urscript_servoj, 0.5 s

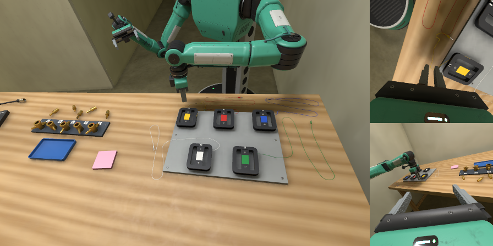R joints 25 26 9 114 -87 80 -27, 575 -230 185, 39 91 -16, 90 -41 -14, 110. L joints 86 43 -84 97 -92 94 15, 614 221 59, 0 0 -100, 63 78 0, 14. Torso joints 502. Camera 1005 723 586, -40 -55 -74, -71 70 -13
servoj([0.4390, 0.4515, 0.1550, 1.9875, -1.5151, 1.3960, -0.4695]) # right
rq_move(0) # right
servoj([1.5092, 0.7489, -1.4666, 1.6919, -1.6107, 1.6342, 0.2618]) # left
rq_move(223) # left
set_torso([0.502])

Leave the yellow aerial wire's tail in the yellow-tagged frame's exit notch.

servoj([1.4570, 0.7526, -1.4891, 1.6882, -1.6575, 1.5804, 0.1699]) # left
